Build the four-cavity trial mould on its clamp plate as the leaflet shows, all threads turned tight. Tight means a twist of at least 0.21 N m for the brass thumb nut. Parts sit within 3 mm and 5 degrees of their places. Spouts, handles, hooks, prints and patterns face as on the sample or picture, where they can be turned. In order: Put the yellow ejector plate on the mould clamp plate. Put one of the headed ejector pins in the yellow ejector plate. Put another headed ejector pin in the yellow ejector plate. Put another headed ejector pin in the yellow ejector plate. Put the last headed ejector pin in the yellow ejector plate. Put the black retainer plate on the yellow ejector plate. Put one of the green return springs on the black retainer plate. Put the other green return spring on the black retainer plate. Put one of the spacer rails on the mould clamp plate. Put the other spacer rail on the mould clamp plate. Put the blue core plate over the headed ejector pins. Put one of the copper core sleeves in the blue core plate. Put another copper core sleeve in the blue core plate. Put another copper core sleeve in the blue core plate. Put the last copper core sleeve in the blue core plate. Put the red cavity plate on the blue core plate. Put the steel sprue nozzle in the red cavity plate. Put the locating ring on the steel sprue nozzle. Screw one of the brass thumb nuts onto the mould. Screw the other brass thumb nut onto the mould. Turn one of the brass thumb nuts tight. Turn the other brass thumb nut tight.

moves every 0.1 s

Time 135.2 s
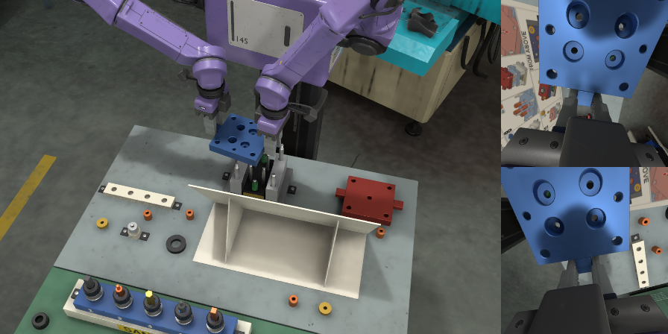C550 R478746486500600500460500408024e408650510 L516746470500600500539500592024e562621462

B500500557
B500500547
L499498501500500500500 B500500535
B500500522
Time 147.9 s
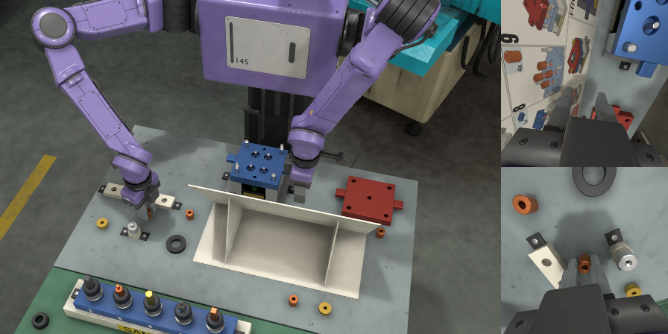C550 R431782446500600500450500414020e389672494 L533758443501600500526500597038e569628445

R524453509e498479510 L548505490
R538451514e503476503 L558507488
R551454518e509475492 L565508487
R558459521e515475482 L568509487500500500500
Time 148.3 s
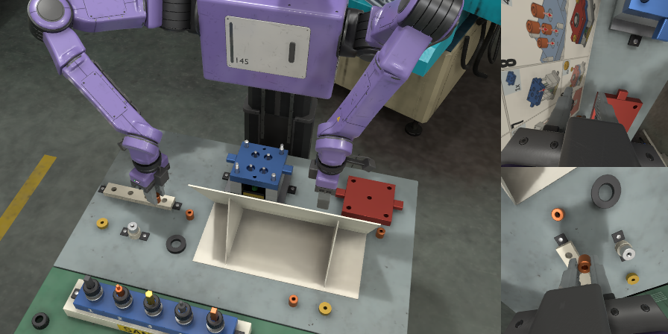C550 R441768450500600499450499414020e389665496 L549760439501600500526500597038e580628445

R562464523e521474474 L569510488
R564468524e527474469 L569512490500500500500
R565471524e533475465 L567516491500500500500
R566473525e539475463 L564521491
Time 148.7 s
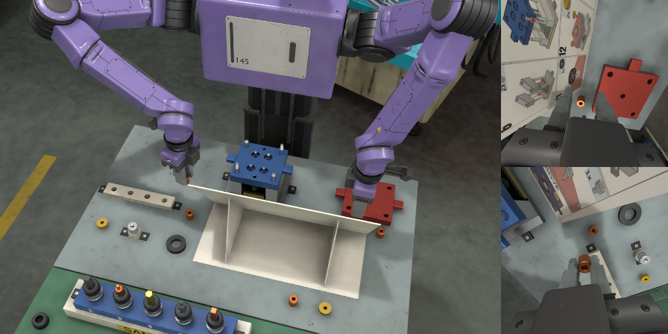C550 R460757456500600499450499414020e397657487 L570764436500600500526500597038e596630448

R567474525e545476462 L552527490
R568477525e551477463 L538532491
R569482525e558481462 L522530493
R568489525e563486464 L511524495
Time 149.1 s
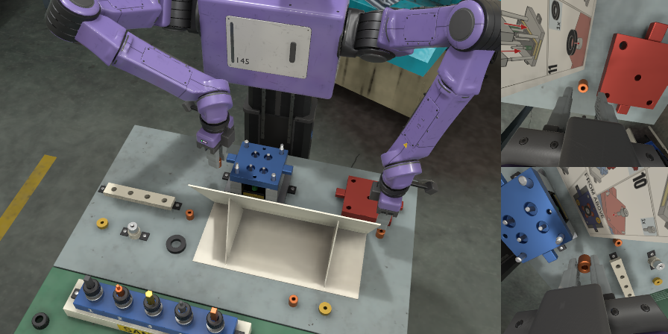C550 R482749464499600499450499414020e412649475 L584773433500600500526500597038e603637445

R560502523e561496466
R550515519e555506470 L501506499
R533521513e539512477
R519521507
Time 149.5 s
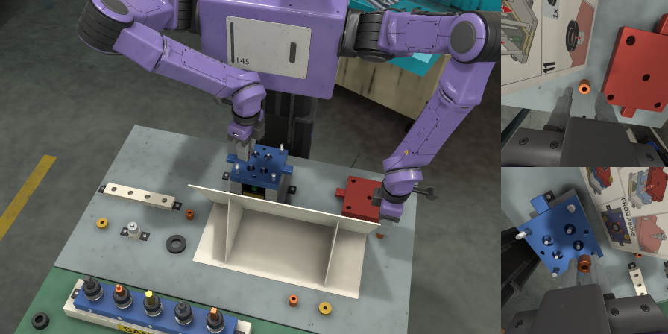C550 R498752470499600500450499414020e430649465 L585777432500600500526500597038e604641443

R508515503 L499500500
hold
hold
hold
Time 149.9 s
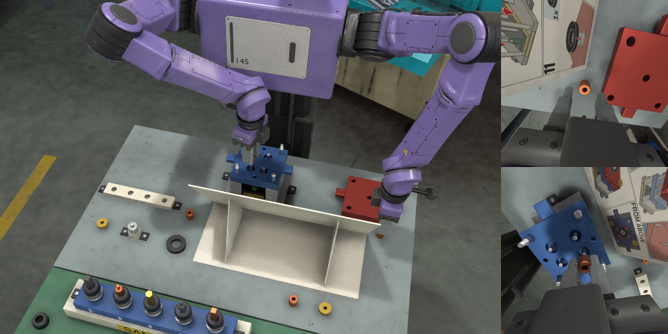C550 R500756471500600500450500414020e433651462 L585777432500600500526500597038e604641443

hold
R500502500 L501504500
R500504500 L501509500
R500508500 L501517500
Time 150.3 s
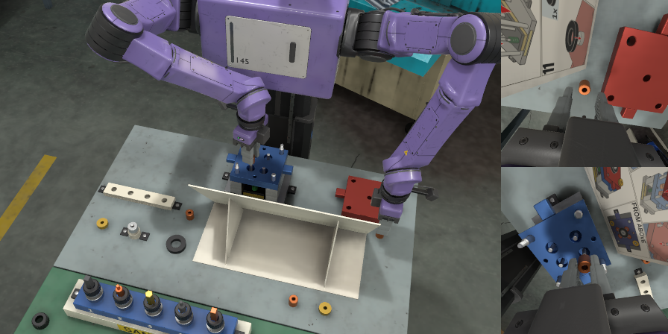C550 R500756471500600500450500414020e433652462 L585778432500600500526500597038e605642442

R500511500 L502523500
R500513500 L501522500
R500512500 L501518500
R500511500
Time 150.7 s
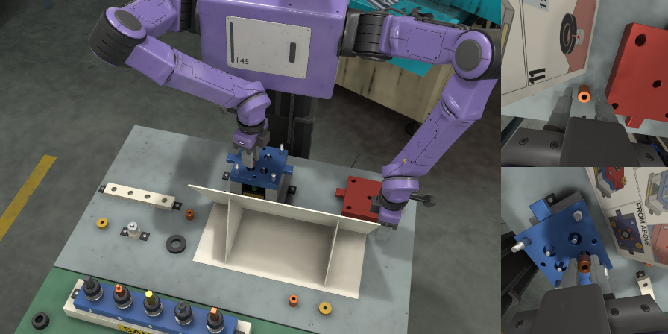C550 R500760471500600500450500414020e434654461 L585784432500600500526500597038e608649440

R500511500 L500505500499500500462
R500511500
R500510500e501510496
R500509500
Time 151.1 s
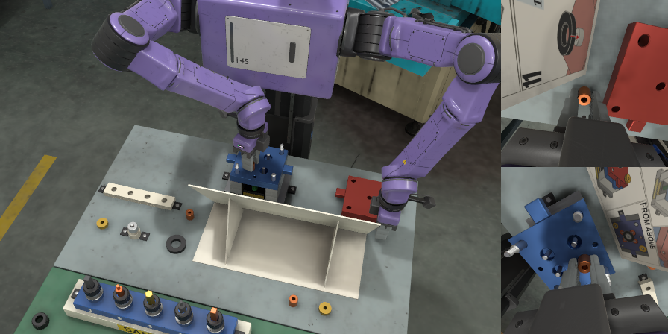C550 R500763471500600500450500414020e436656460 L585785432500600500526500597021e610651440

R500508500
hold
hold
hold
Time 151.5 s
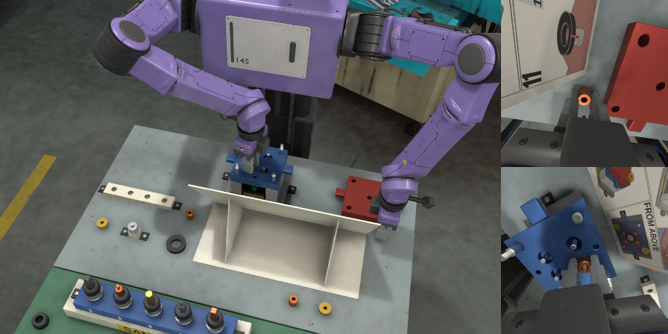C550 R500765471500600500450500414020e436658459 L586785432500600500526500597021e610651440

hold
R500500500500500500510
hold
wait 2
R500498500 L500498500
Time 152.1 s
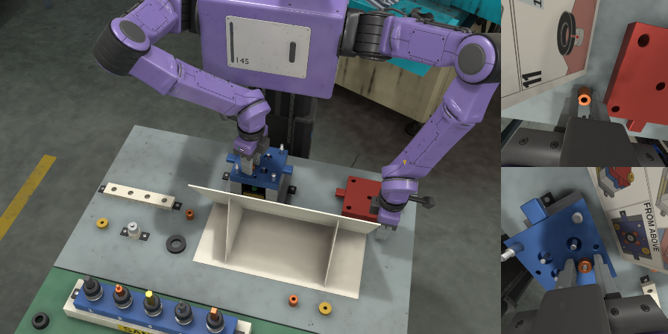C550 R500765471500600500450500414030e436658459 L586785432500600500526500597021e610651440

R500493500 L500492500
R499485499 L498481501
R498474499 L494468503
R491468496499500499500 L483457506
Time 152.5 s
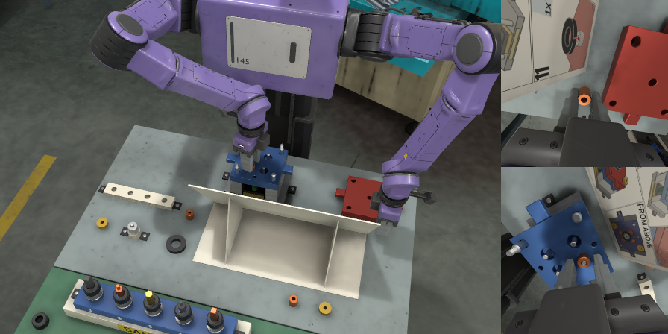C550 R500760470500600500450500414030e435655460 L585779432500600499526501597021e608646442

R481465493499500498500e464479522 L468453509e468454515
R468471487498500496500e448486528 L453456512
R454482481498500496500e436497534 L441464512501500500500
R444495476498500496507 L434472512
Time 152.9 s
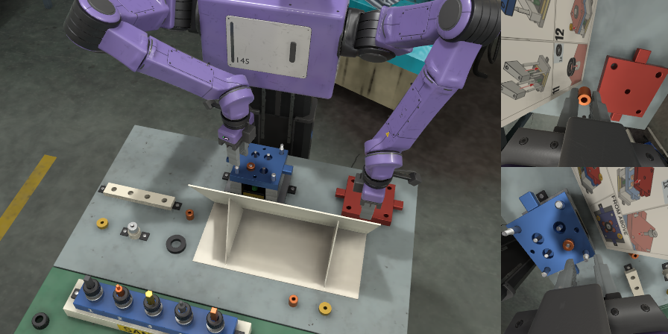C550 R490752466504600497450500414030e421650468 L571766436500600499526501597021e597633446

R441507474498500496500 L430479512
R441517472498500496500 L428482514
R444524471497500495500e449528539 L429484518e454492497
R448532469497500495500e459532532 L430483524e455492501
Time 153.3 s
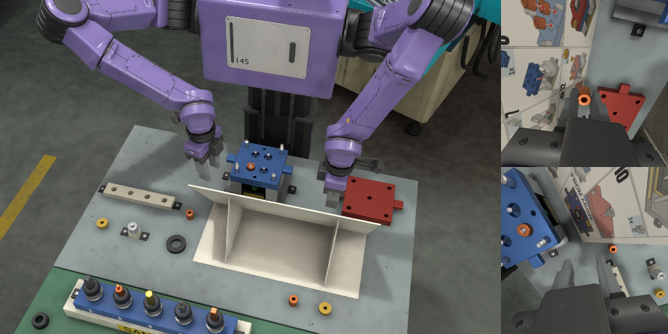C550 R474755459509600496450500414037e402655481 L551761439501600500526500597021e583628445

R454538467497500496500e469534524 L432482529e457492505
R464542469497500496500 L435481535e458491509
R474544475 L438481539e460491512
R484539483498500498500 L442481543e461492514
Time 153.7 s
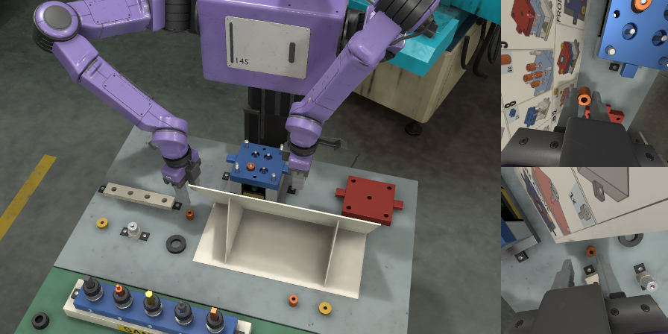C550 R461770448514599493450501413037e394665487 L528754451501600500526500597021e568625448

R492531491 L444483546e460493515
R497520496499500499500 L449489545e459497515
L455499541e456502514
L466508532e458506511
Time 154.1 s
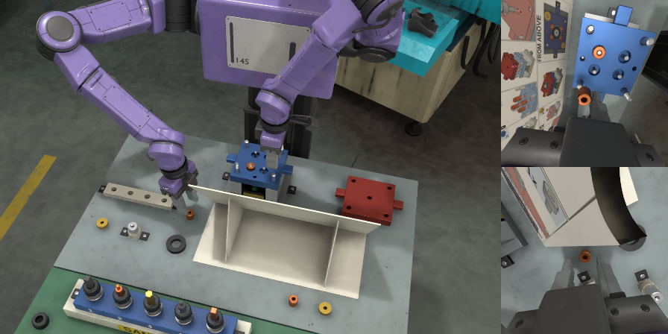C550 R459776447515599492450500413037e394670485 L513751465501600499526500597021e555623453

L478514520e465508508
L488513510e476507505
Le487505502
hold
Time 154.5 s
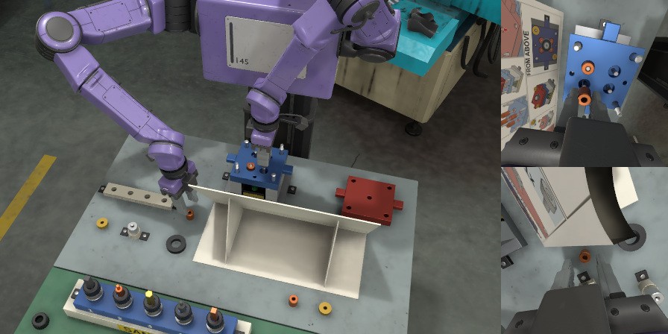C550 R459776447515599492450500413037e394671485 L509755469500600500526500597021e546625455

L500501500
hold
hold
hold
Le506505490
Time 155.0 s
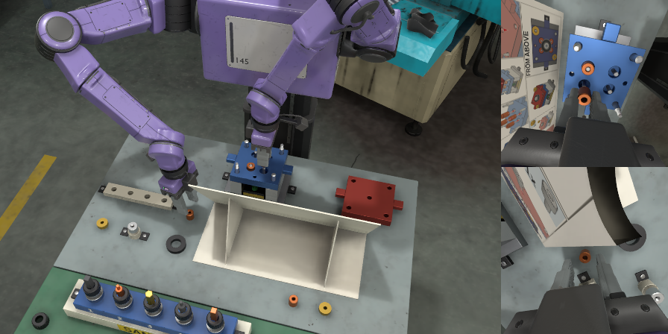C550 R459776447515599492450500413037e394670485 L509755469500600500526500597021e545626455

Le513511480
Le519517471
R500501500 L500500499e519519471
R500505500 L500502499499500500500e512516479
